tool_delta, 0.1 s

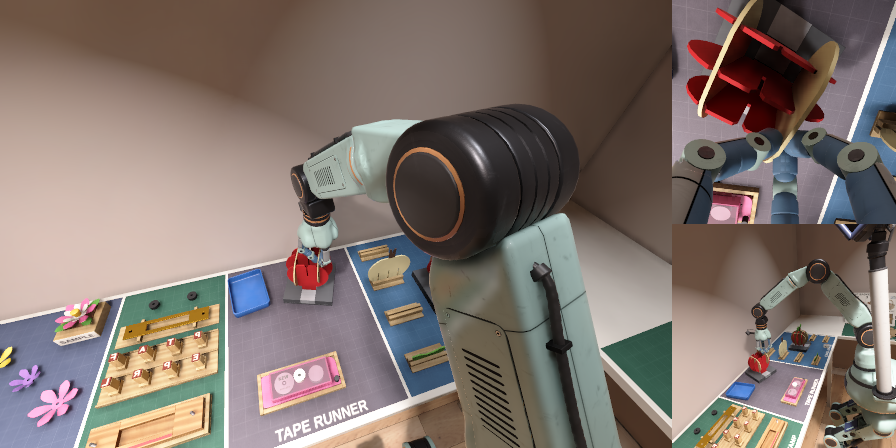R -43 540 452, 0 100 5, 100 1 -6, 0, tips 0 -10 146, 6 4 145, -5 4 146. Base. Camera 689, 0 68 74, 100 0 0

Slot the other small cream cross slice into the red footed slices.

R500500507500500500500t500512494i485491490m513491491 B500500500
